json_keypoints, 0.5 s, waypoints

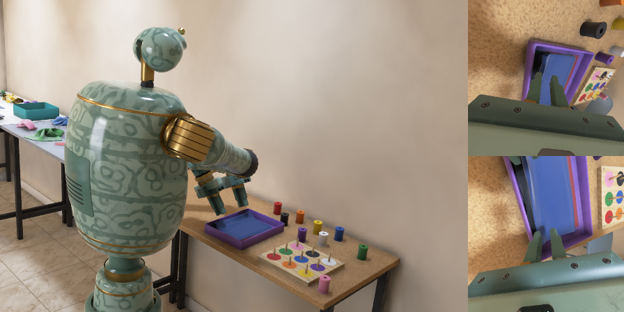R 405 44 57, 28 -43 -86, 13 -87 48, 17. L 531 64 57, 7 -48 -88, 13 -87 48, 17. Base. Camera -638 -1243 754, 62 73 -28, 78 -63 8
{"right": {"points": [371.7, 95.6, 159.8, 403.1, 60.0, 48.0, 407.7, 27.5, 65.8]}, "left": {"points": [521.7, 121.7, 161.9, 533.1, 48.3, 65.8, 528.2, 80.4, 47.9]}, "base": [0.0, 0.0, 0.000]}

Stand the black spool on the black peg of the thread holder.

{"right": {"points": [380.0, 86.3, 189.0, 411.8, 58.1, 74.9, 416.5, 21.2, 92.8]}, "left": {"points": [507.4, 151.3, 194.5, 517.9, 80.8, 95.9, 512.8, 116.4, 78.1]}, "base": [0.0, -0.2, 0.000]}
